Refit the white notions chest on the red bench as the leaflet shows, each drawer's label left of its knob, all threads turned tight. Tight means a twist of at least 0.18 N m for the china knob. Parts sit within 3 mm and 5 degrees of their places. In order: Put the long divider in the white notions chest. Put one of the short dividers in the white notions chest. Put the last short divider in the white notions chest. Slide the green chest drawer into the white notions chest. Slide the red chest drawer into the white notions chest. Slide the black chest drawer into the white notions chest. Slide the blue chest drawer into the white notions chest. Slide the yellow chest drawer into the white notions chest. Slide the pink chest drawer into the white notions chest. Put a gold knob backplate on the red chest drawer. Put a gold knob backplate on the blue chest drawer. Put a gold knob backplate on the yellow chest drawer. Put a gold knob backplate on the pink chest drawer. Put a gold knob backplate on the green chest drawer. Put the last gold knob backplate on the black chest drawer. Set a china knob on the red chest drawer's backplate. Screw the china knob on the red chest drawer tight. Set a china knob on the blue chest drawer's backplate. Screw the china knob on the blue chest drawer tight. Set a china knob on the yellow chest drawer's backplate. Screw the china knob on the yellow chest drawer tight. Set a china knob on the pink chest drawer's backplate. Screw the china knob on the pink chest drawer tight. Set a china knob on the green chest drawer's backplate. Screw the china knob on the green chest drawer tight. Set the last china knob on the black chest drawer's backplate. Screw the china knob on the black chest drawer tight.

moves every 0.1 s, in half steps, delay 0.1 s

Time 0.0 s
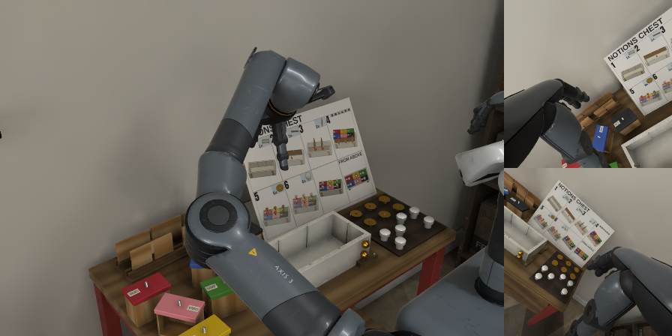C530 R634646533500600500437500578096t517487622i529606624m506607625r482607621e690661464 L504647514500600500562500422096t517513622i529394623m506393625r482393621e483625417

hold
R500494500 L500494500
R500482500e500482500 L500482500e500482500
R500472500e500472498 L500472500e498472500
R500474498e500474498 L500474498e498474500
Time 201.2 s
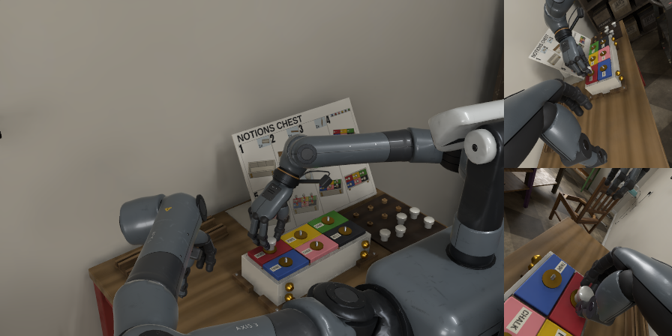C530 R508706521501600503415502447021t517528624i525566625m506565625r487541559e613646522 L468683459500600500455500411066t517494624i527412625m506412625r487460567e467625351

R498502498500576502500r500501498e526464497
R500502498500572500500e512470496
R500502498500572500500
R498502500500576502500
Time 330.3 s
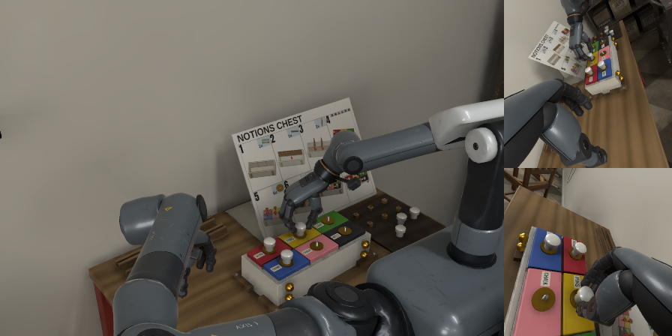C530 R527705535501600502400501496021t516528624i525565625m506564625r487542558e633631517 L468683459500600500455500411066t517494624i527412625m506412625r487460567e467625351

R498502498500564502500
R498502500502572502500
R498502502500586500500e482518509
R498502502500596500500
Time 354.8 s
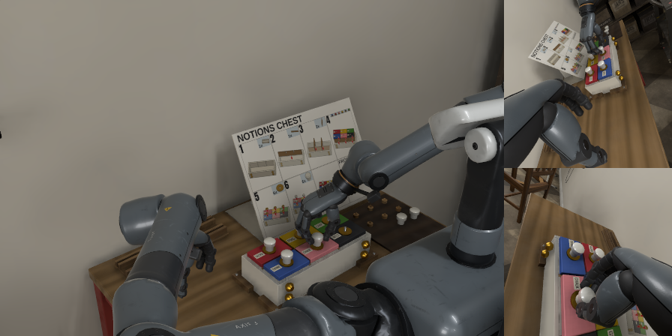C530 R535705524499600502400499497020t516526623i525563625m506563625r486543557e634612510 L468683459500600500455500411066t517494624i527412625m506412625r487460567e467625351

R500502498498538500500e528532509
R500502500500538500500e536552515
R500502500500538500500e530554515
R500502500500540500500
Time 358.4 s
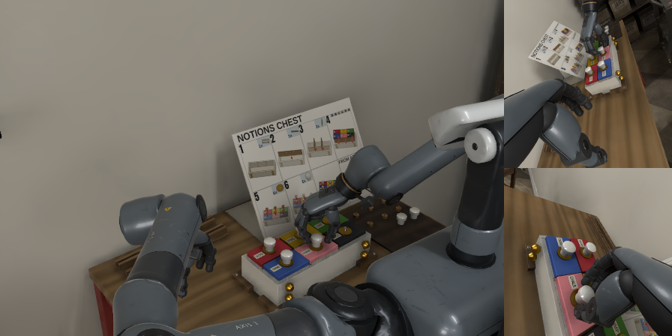C530 R536705523500600502401499514030t517523624i526570625m506569625r487540566e638615510 L468683459500600500455500411066t517494624i527412625m506412625r487460567e467625351

R500498502500456500500r500500501e498516510
R500500500500448500500e509554524
R500500498500440500500e509576530
R502500500500436500500
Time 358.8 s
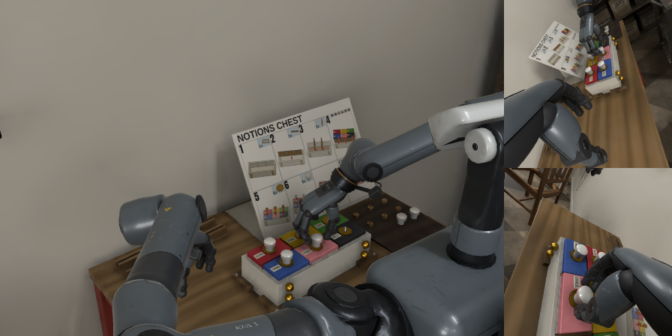C530 R536705524499600502403500478030t517523624i526570625m506569625r487540567e636617512 L468683459500600500455500411066t517494624i527412625m506412625r487460567e467625351

R502500500500422500500
R500498498500406500500
R500500500500398498500e423540526
R500500502500394498500
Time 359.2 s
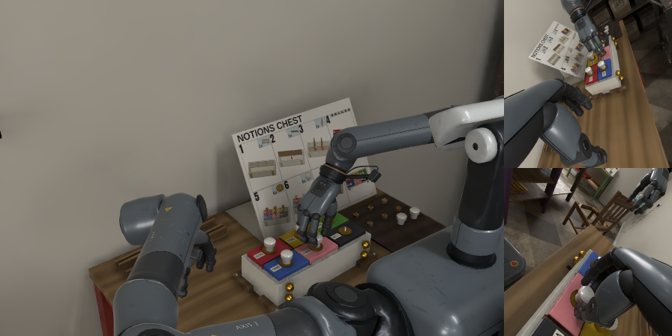C530 R536705524499600502434501425030t517523624i526570625m506569625r487540567e631630518 L468683459500600500455500411066t517494624i527412625m506412625r487460567e467625351

R498500500500420500500
R498502500500466498500
R502500500500492498500
hold
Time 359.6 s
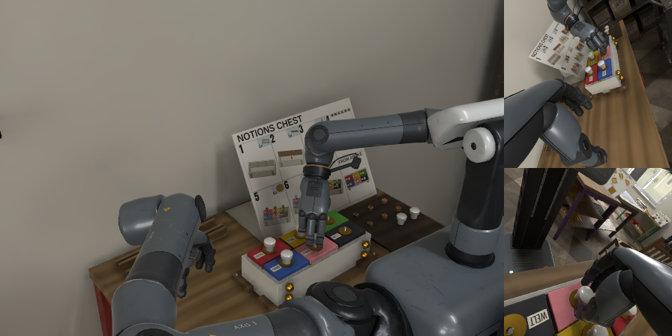C530 R536705524500600501474501403030t517523624i526570625m506569625r487540567e619636521 L468683459500600500455500411066t517494624i527412625m506412625r487460567e467625351

Rt500502500i500497500m500499500
Rt500507500i499493500m500494500
Ri499493500
Rt500506499m500494499
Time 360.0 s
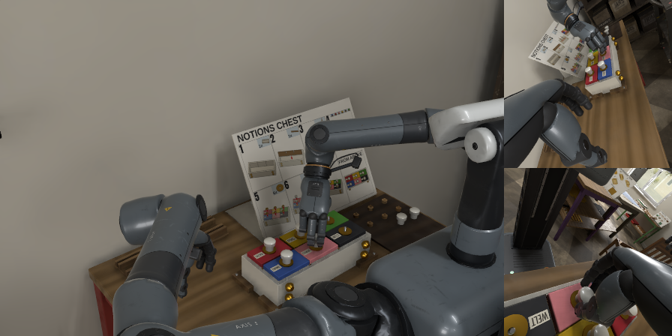C530 R536705524500600501474501403023t517527624i525566626m506567625r487540567e618636521 L468683459500600500455500411066t517494624i527412625m506412625r487460567e467625351

Rt500504499i500496499m500498499
Rt501508498i500495498m500497498r500500498
Rt501510497i500495498m500496498r500500497
R500502500502518500500e510488498
R502502500502544500500r500500497
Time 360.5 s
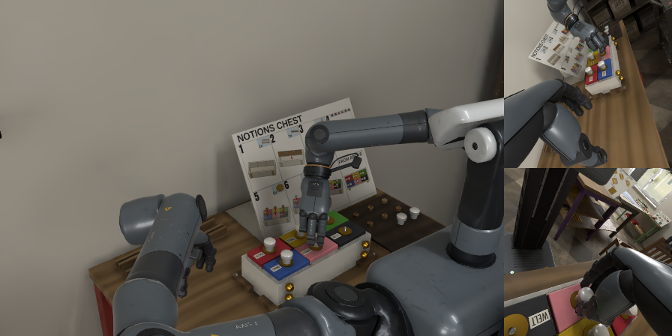C530 R536705524500600502472501404021t517527624i525564625m506565625r487540564e618636521 L468683459500600500455500411066t517494624i527412625m506412625r487460567e467625351

R502500500500568500500r500500497
R502502500500586500500e569472484
R502502500500594500500r500500497
R502502502500594500500
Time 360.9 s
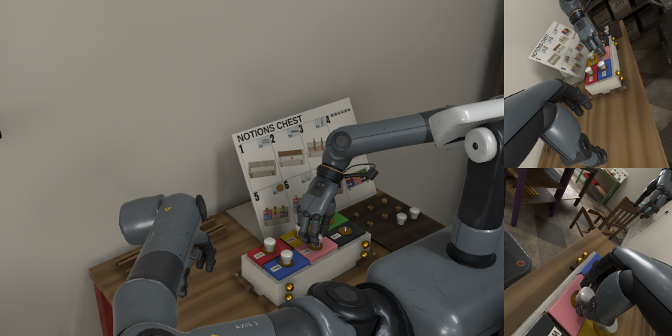C530 R536705524500600502426502433021t516528623i525564625m506566625r487540561e629631518 L468683459500600500455500411066t517494624i527412625m506412625r487460567e467625351

R500502500500582500500e541452473
R500502500502566502500r500501498
R500502500502554502500e509456480
R500502502500552500500
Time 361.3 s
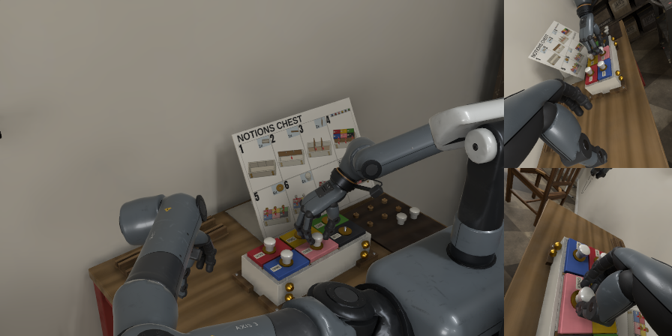C530 R536705524500600503401500483021t516528623i525564625m506566625r487541559e638622513 L468683459500600500455500411066t517494624i527412625m506412625r487460567e467625351

R502502500500550500500r500501498e502476488
R502502500500550500500
R500502500500550500500
R500502500500554502500
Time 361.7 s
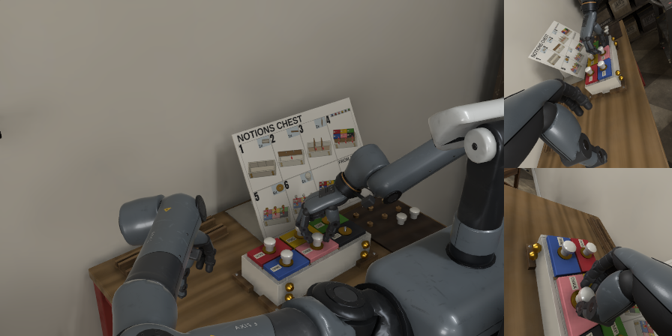C530 R536705523500600502402500520021t516528623i525564625m506566625r487542556e639617511 L468683459500600500455500411066t517494624i527412625m506412625r487460567e467625351

R500502500500570502500
R500502502500588500500e472516515
R500502502500596500500
R500502502500596500500
